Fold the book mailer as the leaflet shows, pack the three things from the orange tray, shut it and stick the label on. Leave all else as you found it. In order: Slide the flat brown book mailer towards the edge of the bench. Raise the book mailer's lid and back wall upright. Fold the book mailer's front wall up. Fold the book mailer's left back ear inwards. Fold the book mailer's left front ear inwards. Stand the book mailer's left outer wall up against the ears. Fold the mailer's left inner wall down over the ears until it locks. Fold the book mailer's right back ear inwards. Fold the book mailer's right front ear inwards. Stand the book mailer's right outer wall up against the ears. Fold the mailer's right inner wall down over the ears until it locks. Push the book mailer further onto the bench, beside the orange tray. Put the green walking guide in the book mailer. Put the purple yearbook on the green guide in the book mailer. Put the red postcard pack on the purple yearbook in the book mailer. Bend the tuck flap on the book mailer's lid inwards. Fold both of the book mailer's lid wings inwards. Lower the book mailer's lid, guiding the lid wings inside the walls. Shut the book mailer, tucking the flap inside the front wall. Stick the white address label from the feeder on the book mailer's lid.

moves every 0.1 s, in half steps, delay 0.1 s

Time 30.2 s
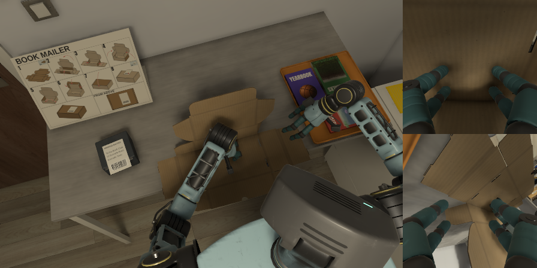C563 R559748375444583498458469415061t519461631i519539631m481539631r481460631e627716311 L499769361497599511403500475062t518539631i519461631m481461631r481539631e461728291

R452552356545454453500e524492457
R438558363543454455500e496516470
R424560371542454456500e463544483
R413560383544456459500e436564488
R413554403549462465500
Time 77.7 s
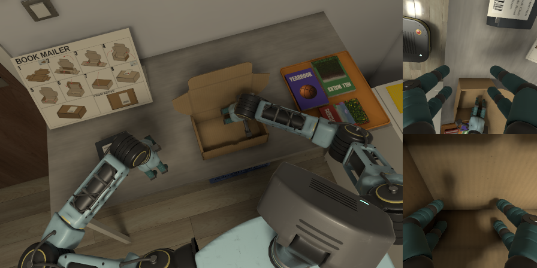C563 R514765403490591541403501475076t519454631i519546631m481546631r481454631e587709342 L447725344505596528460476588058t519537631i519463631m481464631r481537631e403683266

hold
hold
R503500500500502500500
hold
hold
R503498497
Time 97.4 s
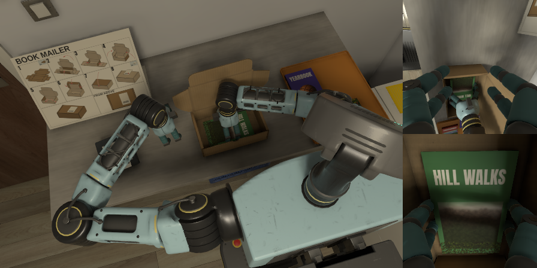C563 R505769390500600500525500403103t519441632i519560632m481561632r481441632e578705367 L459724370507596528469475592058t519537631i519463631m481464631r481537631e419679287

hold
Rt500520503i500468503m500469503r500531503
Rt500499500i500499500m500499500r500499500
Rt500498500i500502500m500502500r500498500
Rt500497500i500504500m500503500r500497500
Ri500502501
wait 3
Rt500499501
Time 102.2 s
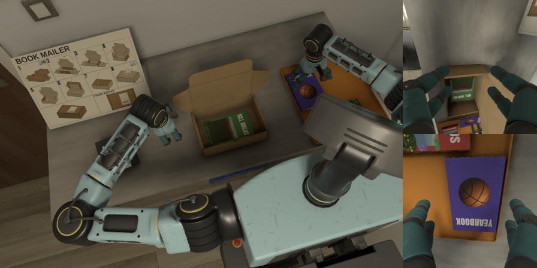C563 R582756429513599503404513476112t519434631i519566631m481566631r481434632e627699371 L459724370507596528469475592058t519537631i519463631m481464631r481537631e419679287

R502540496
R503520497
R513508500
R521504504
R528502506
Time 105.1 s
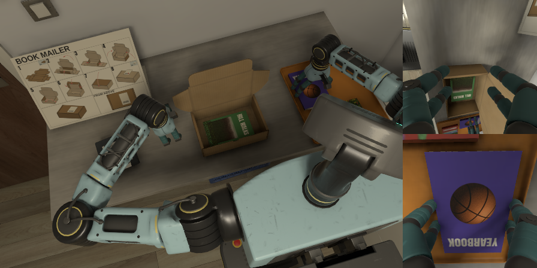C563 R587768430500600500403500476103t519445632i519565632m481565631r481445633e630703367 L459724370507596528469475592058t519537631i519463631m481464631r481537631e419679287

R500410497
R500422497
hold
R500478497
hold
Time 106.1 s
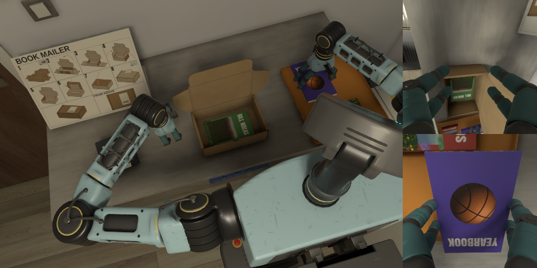C563 R586754430501600500403501474103t519445632i519565632m481565631r481445633e633698368 L459724370507596528469475592058t519537631i519463631m481464631r481537631e419679287

R452450431498434501500
R448468426498432501500
R445482426498432501500
R444490427497432500500
R445492426497432500500
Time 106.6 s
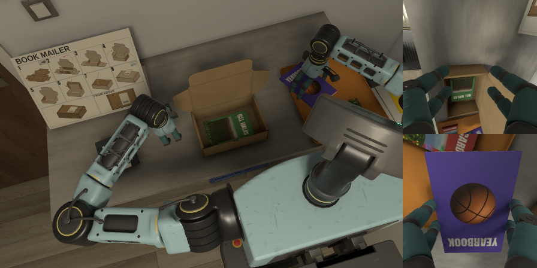C563 R577745417500600501423501436103t519445632i519565632m481565631r481445633e636696368 L459724370507596528469475592058t519537631i519463631m481464631r481537631e419679287

R444492424498432501500
R444492424500432500500
R444494424500434500500
R442494429500434500500
R424494438498438501500
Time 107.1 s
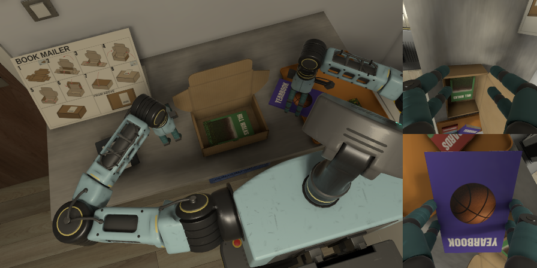C563 R565744403500600501461501408103t519445632i519565632m481565631r481445633e633697368 L459724370507596528469475592058t519537631i519463631m481464631r481537631e419679287

R400496450498442501500
R373498461498448501500
R354498469500452500500
R344500472500454500500t500539498i500438498m500439498
R341500475500456500500
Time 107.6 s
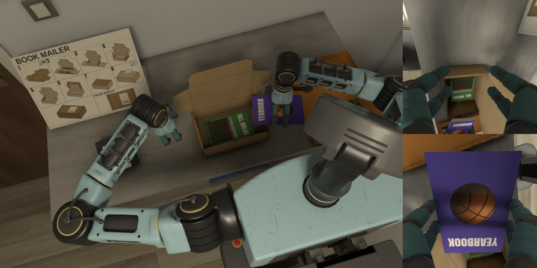C563 R545744394500600500499500400103t519445632i519565632m481565631r481445633e618699374 L459724370507596528469475592058t519537631i519463631m481464631r481537631e419679287

R347504480501462502500
R359514485501470502500
R382530490
R405548497
R436570500503498503500
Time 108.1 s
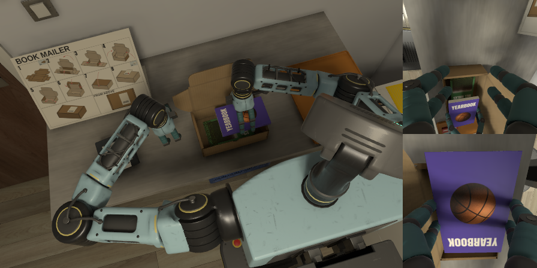C563 R515746391501600499524499403103t519445632i519565632m481565631r481445633e589698375 L458725370507596528469475592058t519537631i519463631m481464631r481537631e419679287

R462586500
R482584499
R492572499
R499554498
R502538499
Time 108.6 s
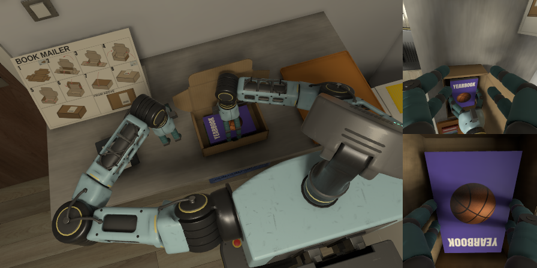C563 R505761391501600500526500403103t519445632i519565632m481565631r481445633e579701371 L459724370507596528469475592058t519537631i519463631m481464631r481537631e419679287

R504522499
hold
hold
hold
R504502499t500520501i500469505m500469505r500530501
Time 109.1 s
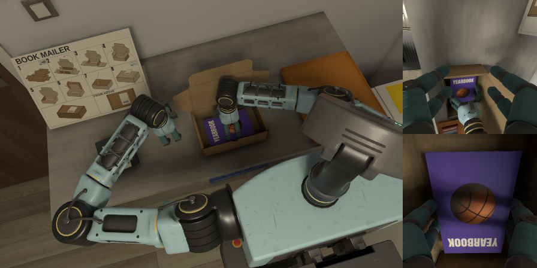C563 R505766391500600500525500403103t519445632i519565632m481565631r481445633e579703369 L459724370507596528469475592058t519537631i519463631m481464631r481537631e419679287

Rt500501500i500499500m500499500r500499500
R506504498t500498500i500499500m500501500r500498500
Rt500496500i500499500r500496500
R506502495t500491500i500498501r500494500
R505496496t500491500m500498501r500493500
R505464496t500494500r500494499
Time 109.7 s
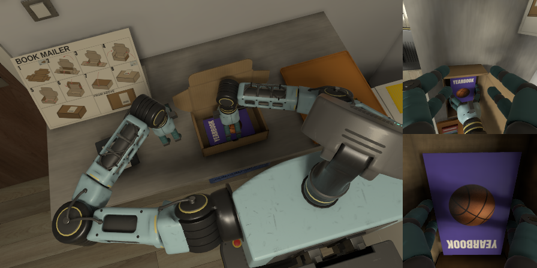C563 R506766390500600500525500403112t519437631i519566631m481567631r481438632e579703369 L459724370507596528469475592058t519537631i519463631m481464631r481537631e419679287

R506430498t500499500r500497499
R513404494500502500500
R529394492500506500500i500501500
R563396485498514501500
R599406482498520501500
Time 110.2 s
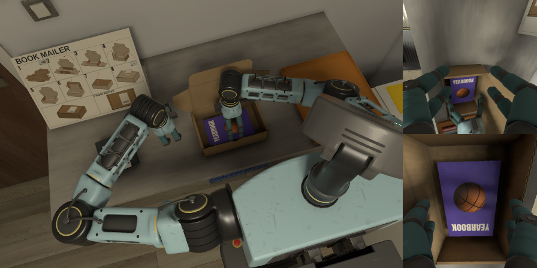C563 R508752390500600501523501403112t519434631i519566631m481566631r481434631e582700372 L458725370507596528469475592058t519537631i519463631m481464631r481537631e419679287

R631428487499520498500
R651452496499516498500e637494513
R664474506
R672488515
R676494520497502497500
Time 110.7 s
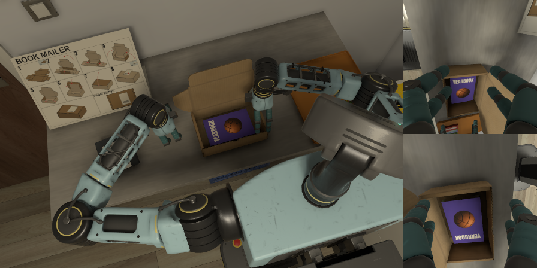C563 R534740389498600501512502401112t519434631i519566631m481566631r481434631e606699376 L459724370507596528469475592058t519537631i519463631m481464631r481537631e419679287

R677498521t500501500i500498500m500499500r500501500
R674502521497498497500i500499500m500500499r500501500
R671506521497496497500m500500499r500500499
R668510520499492498500m500501500r500499500
R666514520499490498500t500499500
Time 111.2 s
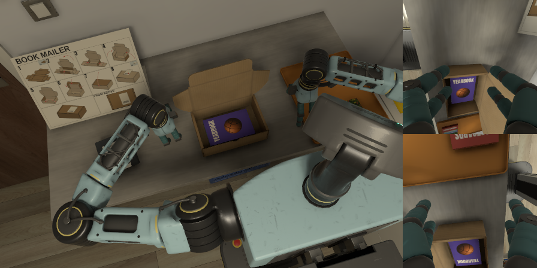C563 R568740393499600501513501401112t519435631i519565631m481565631r481435631e637695367 L459724370507596528469475592058t519537631i519463631m481464631r481537631e419679287

R663516520500488497500
R662516518500486497500
R662516518500486497500
R653514517500488497500
R613508512502492499500
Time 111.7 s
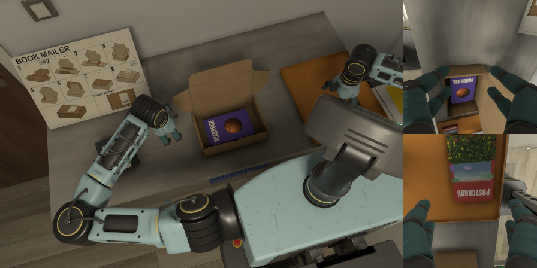C563 R601744397499600500522500402112t519434631i519565631m481566631r481434631e659682350 L459724370507596528469475592058t519537631i519463631m481464631r481537631e419679287

hold
hold
R507500499
hold
hold
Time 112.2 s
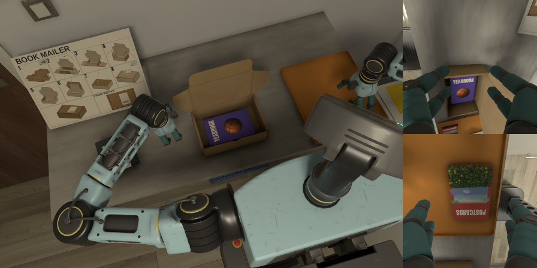C563 R612745398500600501525501403112t519434631i519565631m481566631r481434631e664676343 L459724370507596528469475592058t519537631i519463631m481464631r481537631e419679287

R500534500
R500570500499500498500
R500598503
R498602501
R500590500
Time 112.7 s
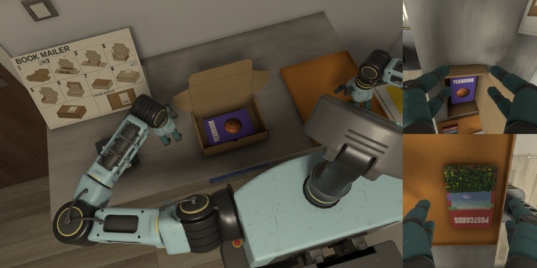C563 R612755399500600500524500403112t519434631i519565631m481566631r481434631e662679345 L459724370507596528469475592058t519537631i519463631m481464631r481537631e419679287

R499570498
R500552497
R500536497t500506500i500495500m500494500r500506500
R500522497t500512500i500489500m500488500r500512500
R499510496m500489500
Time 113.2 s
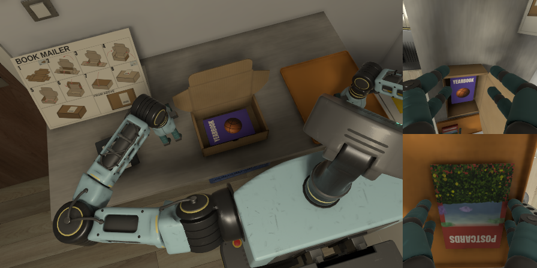C563 R612768399500600500525500403109t519438632i519563632m481563631r481437632e660685347 L459724370507596528469475592058t519537631i519463631m481464631r481537631e419679287

Rt500504502i500490503m500490503r500509503
R500500497t500518505i500468505m500468505r500530505
R500500497t500534503i500446499m500446499r500553499
Rt500537501i500443495m500442496r500557495
Rr500557495
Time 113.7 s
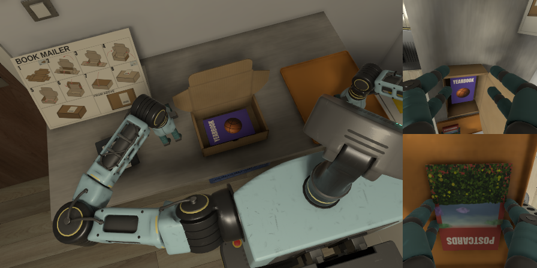C563 R612768399500600500525500403098t519443633i519557633m481557633r481443633e660685347 L459724370507596528469475592058t519537631i519463631m481464631r481537631e419679287

R500504497
Ri500443495
R501504494
hold
R502502493
R502494493
R501484494
R502464496
R500446497
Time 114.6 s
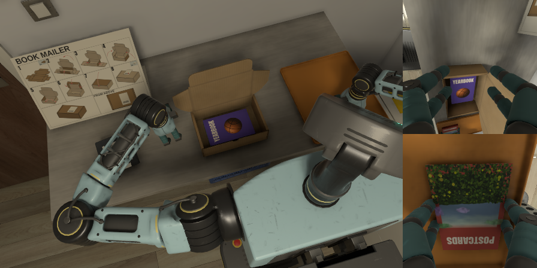C563 R612768398500600500524499403098t519443633i519557633m481557633r481443633e660685346 L459724370507596528469475592058t519537631i519463631m481464631r481537631e419679287

R500430497
R499426498
R499442498
hold
R500486497
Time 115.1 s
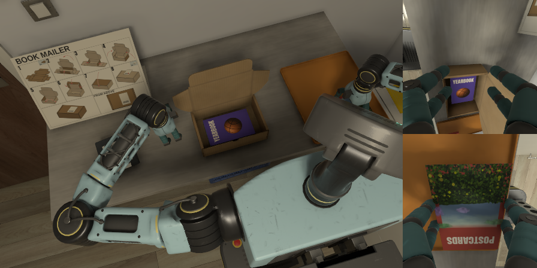C563 R612756398500600500524500403098t519443633i519557633m481557633r481443633e662680344 L459724370507596528469475592058t519537631i519463631m481464631r481537631e419679287

hold
hold
hold
R474462500
R446434500
